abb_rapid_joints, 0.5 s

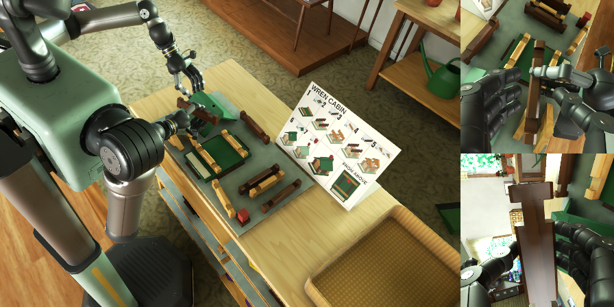R joints -15 -7 -45 106 49 -13 160, 516 -1 187, 95 -4 -31, -31 -3 -95, 39, tips 0 -29 144, 23 27 146, 0 27 146, -23 27 146. L joints 63 40 -63 97 -70 9 152, 531 48 270, -4 -65 -75, -98 -14 17, 37, tips 0 29 145, 23 -27 147, 0 -27 147, -23 -27 147. Torso joints 891. Base. Camera -156 -684 1181, 48 38 -79, 64 -77 2
T_ROB_R: MoveAbsJ [-14.7,-6.7,-44.7,105.8,48.8,-13.3,159.7], vmax, fine, tool0;
T_ROB_R: g_MoveTo 38.5;
T_ROB_R: Set_thumb [0.0,-28.9,144.4];
T_ROB_R: Set_index [23.0,27.0,146.4];
T_ROB_R: Set_middle [0.0,27.3,146.0];
T_ROB_R: Set_ring [-23.0,27.5,146.2];
T_ROB_L: MoveAbsJ [63.3,40.3,-63.5,96.8,-70.1,8.6,152.3], vmax, fine, tool0;
T_ROB_L: g_MoveTo 37.5;
T_ROB_L: Set_thumb [0.0,28.6,145.0];
T_ROB_L: Set_index [23.0,-26.6,146.6];
T_ROB_L: Set_middle [0.0,-26.6,146.6];
T_ROB_L: Set_ring [-23.0,-26.6,146.7];
Set_torso [891.2];
Set_base [0.0,0.0,0.0];

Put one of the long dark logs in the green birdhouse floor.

T_ROB_R: MoveAbsJ [-14.6,-6.6,-44.7,105.7,48.9,-13.4,159.7], vmax, fine, tool0;
T_ROB_R: g_MoveTo 24.0;
T_ROB_R: Set_thumb [0.0,-8.8,137.3];
T_ROB_R: Set_index [23.0,14.1,143.5];
T_ROB_R: Set_middle [0.0,17.4,143.6];
T_ROB_R: Set_ring [-23.0,15.7,143.3];
T_ROB_L: MoveAbsJ [62.6,40.3,-65.0,96.4,-68.3,8.1,151.7], vmax, fine, tool0;
T_ROB_L: g_MoveTo 37.6;
T_ROB_L: Set_thumb [0.0,28.5,145.1];
T_ROB_L: Set_index [23.0,-26.9,146.7];
T_ROB_L: Set_middle [0.0,-26.9,146.7];
T_ROB_L: Set_ring [-23.0,-26.9,146.7];
Set_base [0.1,-0.2,0.0];
